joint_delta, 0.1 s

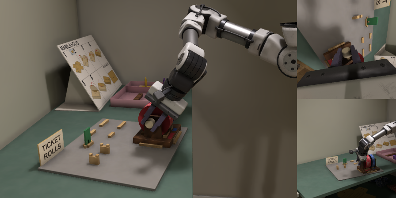R joints 20 109 -97 128 -111 86 19, 641 254 87, 56 -3 -83, 83 5 56, 26. Torso joints 577. Camera 332 1039 429, 35 -89 -30, -93 -36 -2

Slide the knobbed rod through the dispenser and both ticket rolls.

R480487471543386563573493 T499
